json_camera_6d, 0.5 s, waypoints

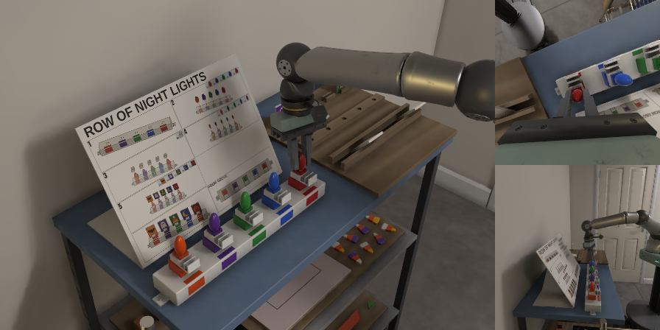R 115 -8 1236, 9 88 47, -87 30 -40, 20. Base. Camera 1703, 0 -80 -61
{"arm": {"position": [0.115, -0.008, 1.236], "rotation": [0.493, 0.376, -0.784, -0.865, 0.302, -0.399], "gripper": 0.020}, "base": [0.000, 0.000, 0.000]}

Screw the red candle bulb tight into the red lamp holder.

{"arm": {"position": [0.114, -0.008, 1.236], "rotation": [-0.218, 0.444, -0.869, -0.975, -0.131, 0.178], "gripper": 0.016}, "base": [0.000, 0.000, 0.000]}
